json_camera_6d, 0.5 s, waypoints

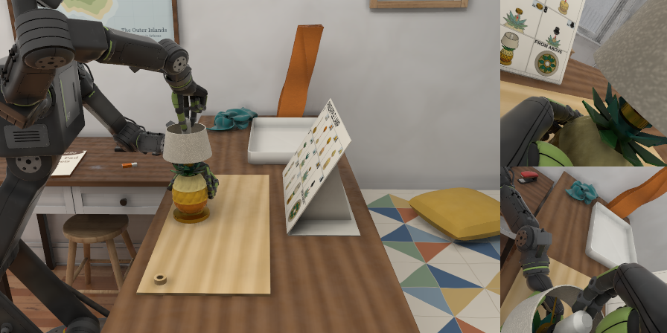R -167 -113 1267, 1 92 40, 24 -39 89, 19, tips 14 29 124, 24 64 125, 6 62 124, -10 43 56, -22 42 51. L -165 60 1344, -14 67 -73, -99 -5 14, 96, tips 15 10 124, 21 -103 125, 4 -101 125, -12 -100 122, -28 -98 106. Base. Camera 650, -1 -93 -38
{"right": {"position": [-0.167, -0.113, 1.267], "rotation": [-0.970, -0.085, 0.227, 0.242, -0.393, 0.887], "gripper": 0.019, "thumb": [0.014, 0.029, 0.124], "index": [0.024, 0.064, 0.125], "middle": [0.006, 0.062, 0.124], "ring": [-0.010, 0.043, 0.056], "little": [-0.022, 0.042, 0.051]}, "left": {"position": [-0.165, 0.060, 1.344], "rotation": [-0.058, -0.744, -0.665, -0.989, -0.048, 0.141], "gripper": 0.096, "thumb": [0.015, 0.010, 0.124], "index": [0.021, -0.103, 0.125], "middle": [0.004, -0.101, 0.125], "ring": [-0.012, -0.100, 0.122], "little": [-0.028, -0.098, 0.106]}, "base": [0.000, 0.000, 0.000]}

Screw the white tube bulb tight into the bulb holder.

{"right": {"position": [-0.166, -0.112, 1.269], "rotation": [-0.971, -0.084, 0.226, 0.240, -0.399, 0.885], "gripper": 0.036, "thumb": [0.015, 0.021, 0.124], "index": [0.024, 0.072, 0.125], "middle": [0.006, 0.071, 0.125], "ring": [-0.010, 0.042, 0.061], "little": [-0.022, 0.040, 0.054]}, "left": {"position": [-0.166, 0.062, 1.343], "rotation": [-0.060, -0.744, -0.665, -0.989, -0.048, 0.143], "gripper": 0.082, "thumb": [0.013, -0.003, 0.127], "index": [0.021, -0.097, 0.127], "middle": [0.005, -0.097, 0.125], "ring": [-0.012, -0.100, 0.122], "little": [-0.028, -0.098, 0.105]}, "base": [0.000, 0.000, 0.000]}
